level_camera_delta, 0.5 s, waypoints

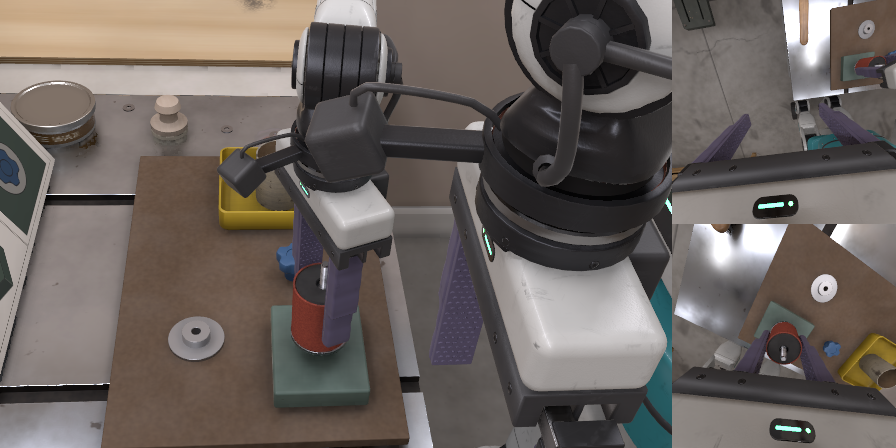R 26 591 526, 0 100 0, -43 0 90, 53. L 100 381 245, 0 100 0, -9 0 100, 128. Base. Camera 685, 5 68 73, 100 -7 0

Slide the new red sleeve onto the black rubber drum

R500501500500500500516 L500500500 B500500500
